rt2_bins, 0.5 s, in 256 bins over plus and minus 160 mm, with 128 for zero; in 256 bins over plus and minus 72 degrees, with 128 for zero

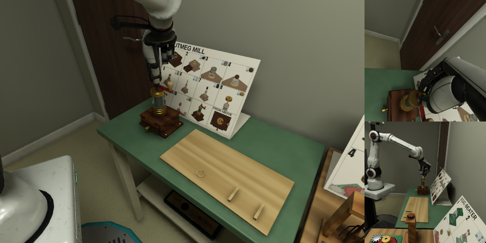R 517 258 213, 0 -1 -100, 20 98 -1, 6, tips 22 52 177, 34 81 178, 8 79 177, -15 62 79, -32 59 72. Base. Camera 330 -362 513, 33 72 -61, 90 -43 -2

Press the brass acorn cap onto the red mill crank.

0 128 128 128 128 128 128 235 126 111 133 130 139 131 128 135 130 128 128 128 128 128 128 128 128 128
